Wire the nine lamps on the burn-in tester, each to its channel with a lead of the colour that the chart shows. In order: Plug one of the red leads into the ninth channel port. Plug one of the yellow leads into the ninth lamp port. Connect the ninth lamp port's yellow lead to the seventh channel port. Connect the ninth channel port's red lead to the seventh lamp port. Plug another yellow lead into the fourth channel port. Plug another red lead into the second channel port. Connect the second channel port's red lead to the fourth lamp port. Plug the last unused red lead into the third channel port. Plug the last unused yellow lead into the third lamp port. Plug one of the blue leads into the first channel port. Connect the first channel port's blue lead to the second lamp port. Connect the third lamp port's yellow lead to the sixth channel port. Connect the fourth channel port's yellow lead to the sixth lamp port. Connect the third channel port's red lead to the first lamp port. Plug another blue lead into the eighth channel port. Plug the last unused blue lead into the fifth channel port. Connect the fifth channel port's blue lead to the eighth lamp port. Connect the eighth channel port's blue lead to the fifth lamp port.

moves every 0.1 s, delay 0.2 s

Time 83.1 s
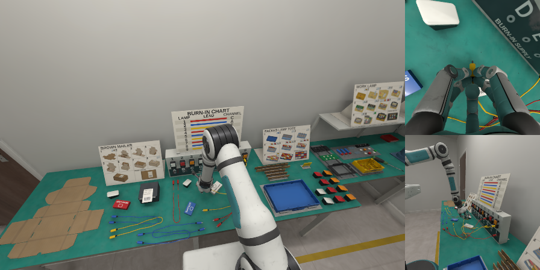C540 R502736396499587550597513480015t500484647i516495647m507506643r512483593l493496643e513582340

R498499517518519520500
R498500516516518523500
R499500514514515523500
R499500514510511519500
R499500515507508514500
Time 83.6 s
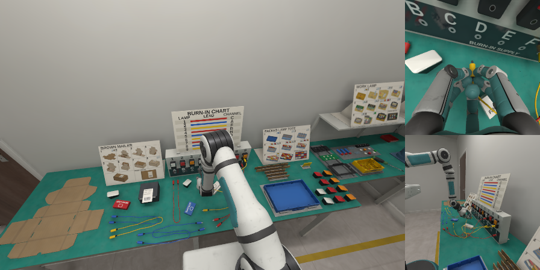C540 R501735405491569572577551461015t500484647i516495647m507506643r512483593l493496643e513592343

R498501518504504508500
R498502517
R499500511
R501499503
hold
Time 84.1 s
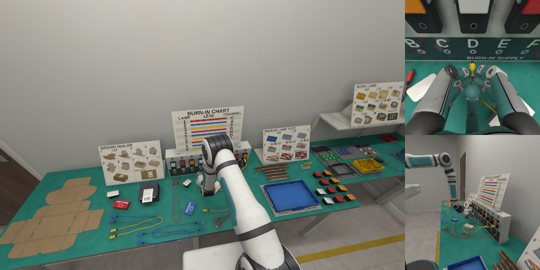C540 R499736413487562577566563460015t500484647i516495647m507506643r512483593l493496643e514597346

hold
hold
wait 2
R499500505497502500500
R498501511495504500500
R498501513497504499500
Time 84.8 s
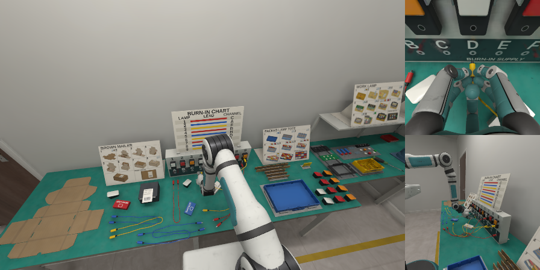C540 R499736415489565576566562457015t500484647i516495647m507506643r512483593l493496643e514597346

R499500511498502499500
R499499509499501500500
R499499508
R500499507
R500497508
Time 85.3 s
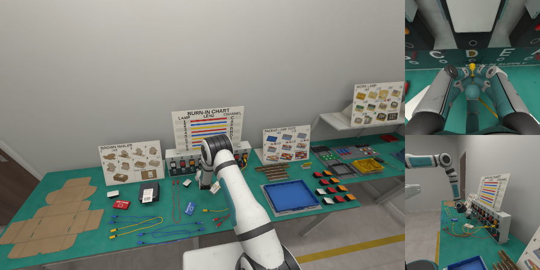C540 R498737420492567574565560453015t500484647i516495647m506506643r512483593l493497643e513598346

R499496509
R499496511
R499495511
R499494512m493488491l513502492
R499494511
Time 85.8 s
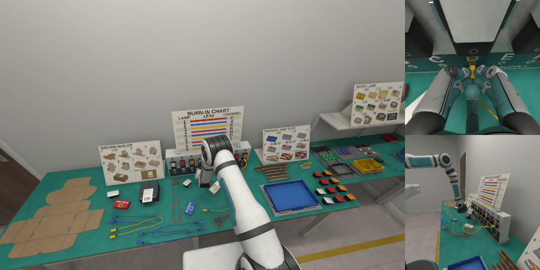C540 R498737423492568573565559452016t500484647i516495647m504509643r512483593l491500643e513598346

hold
R500497505
R500499503
R501500499
R501500495
